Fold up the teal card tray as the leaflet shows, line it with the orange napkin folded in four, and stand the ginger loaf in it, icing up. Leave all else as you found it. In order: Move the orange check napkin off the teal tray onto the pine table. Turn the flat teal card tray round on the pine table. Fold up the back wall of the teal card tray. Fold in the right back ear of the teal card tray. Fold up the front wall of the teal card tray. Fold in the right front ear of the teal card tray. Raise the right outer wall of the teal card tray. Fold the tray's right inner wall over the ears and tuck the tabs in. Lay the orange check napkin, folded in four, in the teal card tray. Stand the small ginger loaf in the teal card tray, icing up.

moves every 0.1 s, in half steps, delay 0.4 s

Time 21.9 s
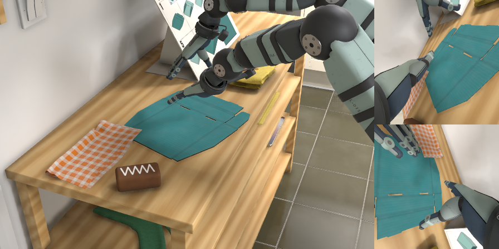C532 R505651559527596501404527497081t512496604i522620582m504629586r485622581e585591541 L504658514500600500573500432025t548414563i522381584m503372587r485379583e558576444

R500526500t500500501 L503540499
R500528500t500499500 L501526498
R500528500t500499500i500502498 L505520493
R498530499t500502500 L522510476
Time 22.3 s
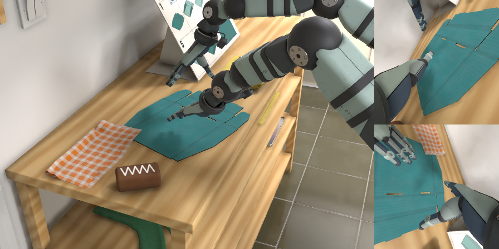C532 R504657559527596501404527497081t512496604i523620582m504629586r485622581e584594542 L504673514500600500573500431023t547413562i522384587m503371586r485378582e553583448

R498530499i500500499 L540506455499498497500i500498497
R500532500t500502500i500499501 L551504444i500499497
R503536499t501500500i500498502 L548502445499500497500i499502501m500503503
R503532499t500499500 L532502465i500499497m500504504
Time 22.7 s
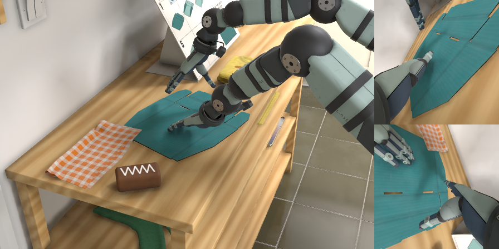C532 R503663560527596501404527497081t512495604i522622580m504629586r485622581e583597543 L504680514499600501573501431024t547413562i522381584m503370584r485378582e551586449

R503522499
R503512499 L504504495i500498496
Li500498496m501503503
Rm499498503 Li500498496
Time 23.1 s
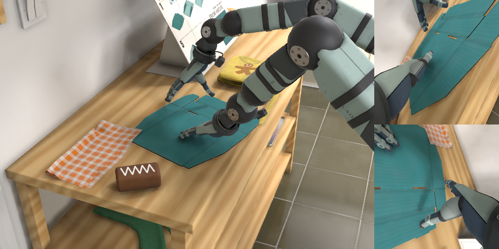C532 R503671560527596501404527497081t512497605i523621580m504629586r485622581e582601544 L512680504499600501573502432025t547412562i522380583m503369583r485378581e553580444

Rm499496504 Li500499496
R503504497m499495505 Li500499495
R512506490m499497503 Li500500498m500504505
R529506485498496495500m500495505 L502500494497502497500i500500501
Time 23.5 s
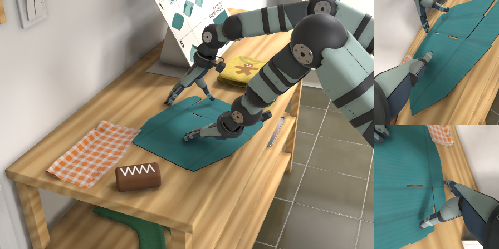C532 R503673560526597501403526497081t512496605i522620581m504630584r485622581e582601545 L514680503499600501573502432025t547412562i522380582m503369583r485378581e554579443

R558504500490484492500m502494507 L500496483495516496500i500498500
R580504519480470490500m504491510 L499494470494532493500i500500502m500505506
R588504527474462488500m505491510 L496494464492540493500i500501502
R587504524474460488500m505489511 L494494466491542495500m500505506
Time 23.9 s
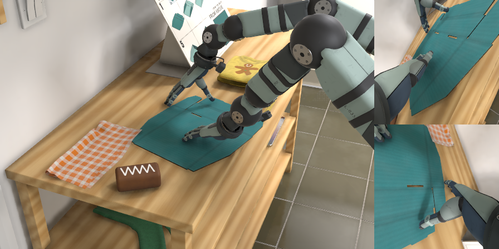C532 R503673560525597501403525497081t512496605i522620581m502630584r485622581e582600545 L513680503499600501573501432026t547412562i522379579m504369582r485378581e554579443

R586504515483460487500m506489512 L491496467491542495500i500501500m500505506
R583506506492460488500m506488512 L490496469489542494500
R581506496497460490500r501499501 L489496472489542494500i500500499
R578506491499460491500r501498503 L488498474489542494500i500499500
